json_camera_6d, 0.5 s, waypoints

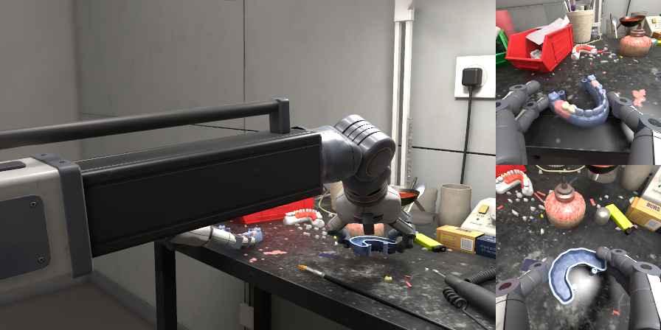R 203 122 813, 26 59 77, 96 -7 -27, 60, tips 0 -40 145, 12 31 146, -12 42 147. L -30 123 910, 66 20 73, 69 23 -69, 81, tips 0 46 146, 12 -59 146, -12 -46 147. Camera 285, 0 -99 -16
{"right": {"position": [0.203, 0.122, 0.813], "rotation": [0.103, -0.805, 0.585, 0.961, -0.071, -0.266], "gripper": 0.060, "thumb": [0.000, -0.040, 0.145], "index": [0.012, 0.031, 0.146], "middle": [-0.012, 0.042, 0.147]}, "left": {"position": [-0.030, 0.123, 0.910], "rotation": [0.304, -0.952, -0.019, 0.690, 0.234, -0.685], "gripper": 0.081, "thumb": [0.000, 0.046, 0.146], "index": [0.012, -0.059, 0.146], "middle": [-0.012, -0.046, 0.147]}}

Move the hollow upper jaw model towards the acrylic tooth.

{"right": {"position": [0.181, 0.128, 0.792], "rotation": [-0.143, -0.803, 0.579, 0.990, -0.126, 0.070], "gripper": 0.047, "thumb": [0.000, -0.033, 0.145], "index": [0.012, 0.030, 0.145], "middle": [-0.012, 0.029, 0.146]}, "left": {"position": [-0.030, 0.123, 0.910], "rotation": [0.304, -0.952, -0.019, 0.690, 0.234, -0.685], "gripper": 0.067, "thumb": [0.000, 0.039, 0.145], "index": [0.012, -0.059, 0.146], "middle": [-0.012, -0.037, 0.146]}}
